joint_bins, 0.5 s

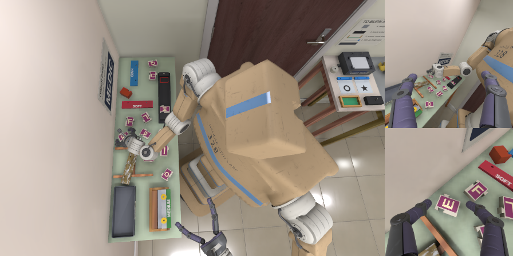R joints 15 -4 -9 58 69 -44 114, 372 -434 64, 15 -64 -75, -97 -23 0, 70, tips 0 -43 146, 0 43 146. L joints 9 48 -13 127 -51 26 165, 279 100 437, 3 -100 -7, -91 -6 42, 126, tips 0 75 146, 0 -74 147. Torso joints 737. Base. Camera 307 32 1258, -23 -23 -95, -83 55 7

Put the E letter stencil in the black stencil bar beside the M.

141 127 142 78 93 151 167 142 128 128 128 128 128 128 128 128 128 128 128 128 128 255 128 128 128 128 128 128 128 128 128 128
